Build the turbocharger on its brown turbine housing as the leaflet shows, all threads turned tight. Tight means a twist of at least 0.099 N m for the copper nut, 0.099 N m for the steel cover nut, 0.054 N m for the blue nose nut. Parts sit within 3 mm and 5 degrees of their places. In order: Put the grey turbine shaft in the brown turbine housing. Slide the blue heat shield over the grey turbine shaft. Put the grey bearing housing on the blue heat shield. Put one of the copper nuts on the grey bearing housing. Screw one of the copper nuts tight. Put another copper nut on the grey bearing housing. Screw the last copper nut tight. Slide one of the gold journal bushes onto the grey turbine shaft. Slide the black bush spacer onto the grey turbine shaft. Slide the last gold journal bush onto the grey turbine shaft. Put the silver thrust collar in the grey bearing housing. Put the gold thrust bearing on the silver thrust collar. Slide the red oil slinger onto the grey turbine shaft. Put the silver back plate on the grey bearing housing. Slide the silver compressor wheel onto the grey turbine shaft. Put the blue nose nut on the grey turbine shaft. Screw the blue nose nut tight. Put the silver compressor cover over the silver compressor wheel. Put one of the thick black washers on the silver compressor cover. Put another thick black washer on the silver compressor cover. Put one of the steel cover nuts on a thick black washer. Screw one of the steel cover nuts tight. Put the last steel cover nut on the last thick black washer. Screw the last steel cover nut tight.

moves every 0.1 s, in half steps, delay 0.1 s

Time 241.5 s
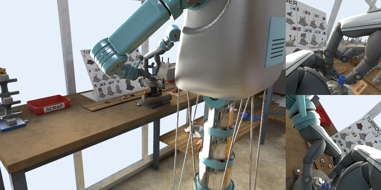C518 R508560538500600500404500529012t514527625i515564626m507543574e596540548 L509568537584546529532502405040t519482624i524430625m508424624e470525433

hold
Rt502505499
Rt502505499
Rt502506499
R494500499
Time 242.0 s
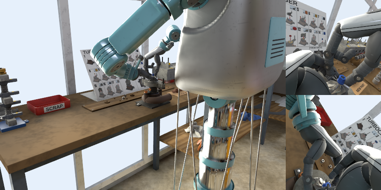C518 R508561538500600500404500529012t516527625i515564626m507543574e596540548 L509568537584546529532502405040t519482624i524430625m508424624e470525433

R489498496t501506499
R484498497t501507499
R482500500
R483496502t500509498
R488484497e485492505
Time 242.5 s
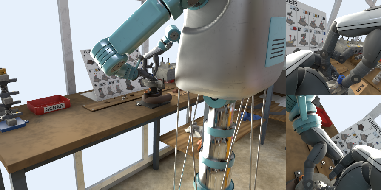C518 R506560536500600500404500529012t518527625i515564626m507543574e594540548 L509568537584546529532502405040t519482624i524430625m508424624e470525433

R497476497t497507498e488492508
R510478508t497501500
R515488524t498496501
R507502536t499495501
R497514534
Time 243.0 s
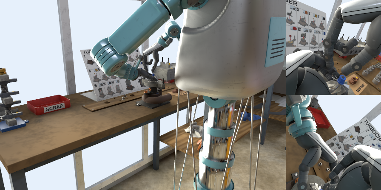C518 R507556538500600500404500529005t516534624i515564626m507543574e593539550 L509568537584546529532502405040t519482624i524430625m508425624e470525433

R494524519
R497526503t500499500
R506520493
R511516486i499504501
R509510486i499505501
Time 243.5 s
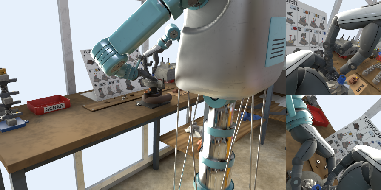C518 R507559541499600500404499529007t515530624i516560625m507543574e596539551 L509568537584546529532501405040t519482624i524429625m508425624e470525433

R507508485i499505501
R501506484t503497501
R495504485t504496501i500501500
R488502487t505498501i500499500
R484502490t505501501
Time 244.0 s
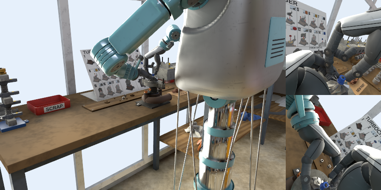C518 R508560538500600500404500529012t512528624i515566626m507543574e596540549 L509568537584546529532502405040t519482624i524430625m508424624e470525433

R482500496t506504500i500499500
R484496499t506507499
R489484496t502508498
R497478493t500509498
R513486499t498505499
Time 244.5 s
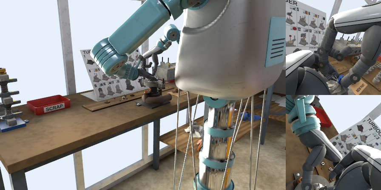C518 R505559536500600500404500529012t519527625i515564626m507543574e593539548 L509568537584546529532502405040t519482624i524430625m508424624e470525433

R523496507500496500500t497500500
R526504512500486500500
R520508510500472500500
R509512506500454500500t499499500
R502512502500442500500
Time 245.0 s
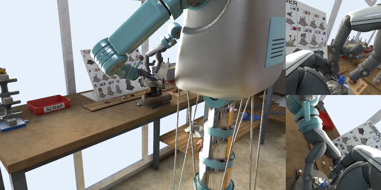C518 R510557537500600500402500518009t516530624i515564626m507543574e598539551 L509568537584546529532502405040t519482624i524430625m508424624e470525433

R500512502498440500500
R500512502498444500500
R497510503500454500500
R497508503500468500500
hold
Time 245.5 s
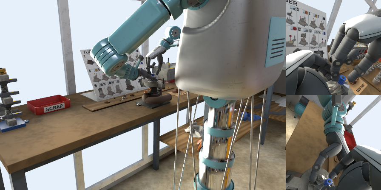C518 R510560537500600500405500469009t515530624i515564626m507543574e600533561 L509568537584546529532502405040t519482624i524430625m508425624e470525433

R500502502
hold
hold
R500502502498510500500t500499500
R498502500498520500500
R498500500500526498500
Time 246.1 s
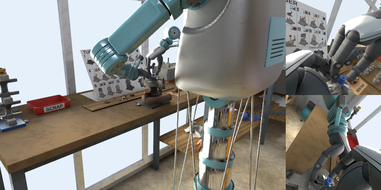C518 R511561537500600500406500465009t515530624i515564626m507543574e600533561 L509568537584546529532502405040t519482624i524430625m508425624e470525433

R498500502500526498500
R498502502500516500500
hold
hold
Rt500502500i501496500
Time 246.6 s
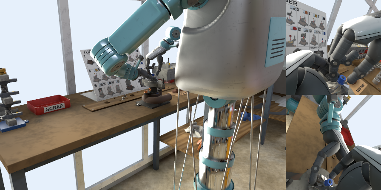C518 R510561537500600500402500481010t515529624i515564626m507543574e600535558 L509568537584546529532502405040t519482624i524430625m508424624e470525433

Rt500505500i501493500
hold
Rt500504500i501493499
Rt500504500i500498499
Rt500504500
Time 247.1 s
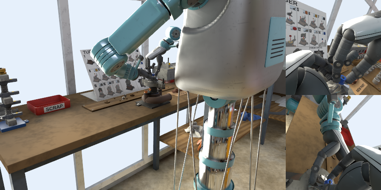C518 R510561537500600500402500481002t515534624i516559626m507543574e600535558 L509568537584546529532502405040t519482624i524430625m508424624e470525433

Rt500504499i501493498
Rt501515494i503481493m500500498
Rt503525489i506471487m500500497
Rt503528487i506469484m500500497
R502500502500502500500m500500497
R502500502500516500500m500500497
R500500502500528500500m500500497
R500500502500534500500m500500497
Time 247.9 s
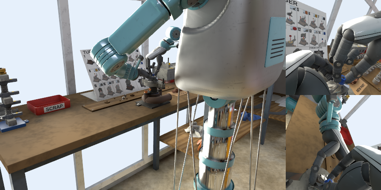C518 R510561537500600500401500486000t515537624i516557625m507543570e600536558 L509568537584546529532502405040t519482624i524430625m508425624e470525433

R500500502500536500500
R500500502498536500500t505527487m500500497
R500500502500536500500
R499500504500534498500t507527487m500500497
R499500504500532498500
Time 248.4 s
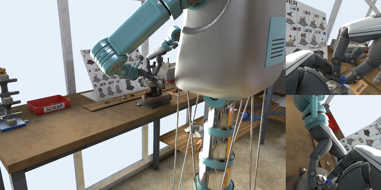C518 R510561537500600499402500518000t512537623i517557625m507544565e600540551 L509568537584546529532502405040t519482624i524430625m508425624e470525433

R501500504500522500500t509527488m500501498
hold
hold
R502500502500488498500
R502500502500480498500t510528487i505471485
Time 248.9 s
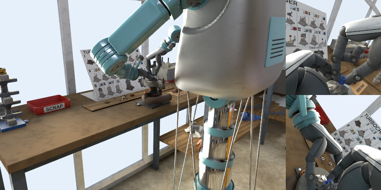C518 R510561537500600499406500533000t512537623i517556625m507545563e598541547 L509568537584546529532502405040t519482624i524430625m508425624e470525433

R501500504500496500500
R500500502500516500500
R500500502500516500500
hold
hold
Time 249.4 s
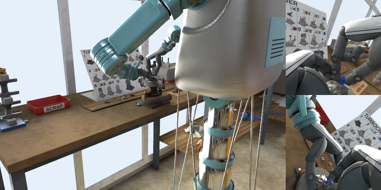C518 R510561537500600499406500534000t513536623i516556625m507545563e598541547 L509568537584546529532502405040t519482624i524430625m508425624e470525433

R502500502500510500500
R502500502500520500500t510528487
R502500502500514498500
hold
hold
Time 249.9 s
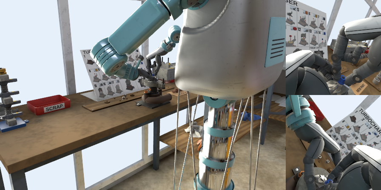C518 R510561537500600500410500543000t513536623i516556625m507545563e597542545 L509568537584546529532502405040t519482624i524430625m508425624e470525433

R502500502500510500500
R502500502500518500500
Rt511528487
hold
hold
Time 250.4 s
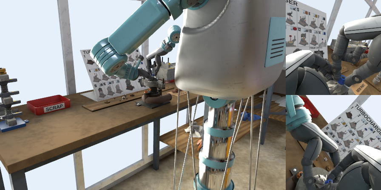C518 R510561537499600500414500550000t513536623i516556625m507545563e596543543 L509568537584546529532502405040t519482624i524430625m508425624e470525433

R500500502500486498500t505515495i502485494
R500500502500470498500t499500500i500499500
R502500502498462500500t499499500i500501500
R502500502498464500500t499499500i500501500e515486536
R500500502500476500500t500498499i500501499
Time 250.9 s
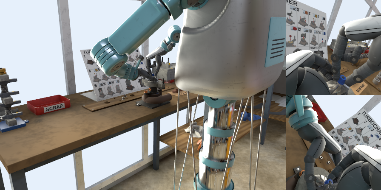C518 R510561537500600500406500535002t514535624i516559626m507545563e598542546 L509568537584546529532502405040t519482624i524430625m508425624e470525433

R500502502t500497499i500501499
Rt501495500i500505499m500500503
Rt501496501i499506500m500499504
Ri499504500m499499508
Rt501499501
